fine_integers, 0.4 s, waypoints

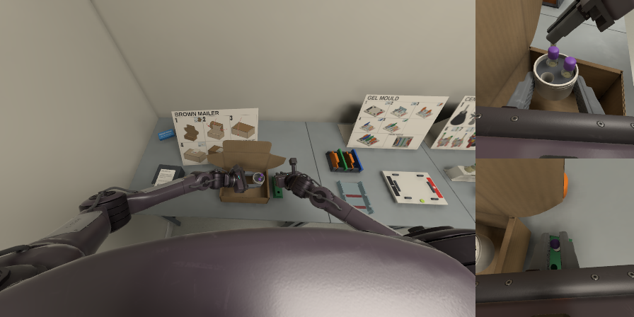R 453 -243 84, 63 8 -77, 13 -99 0, 12. L 432 -122 88, 12 -90 -42, -99 -13 0, 52. Base. Camera 124 -7 791, 53 -4 -85, -8 -100 0
45298,-24279,8382,-29076,-1957,-10517,1225,43204,-12234,8757,16385,-14382,10428,5169,0,0,0

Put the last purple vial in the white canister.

42233,-16660,18714,-29608,410,-10724,1039,43204,-12223,8768,16386,-14381,10429,4219,0,3,-2
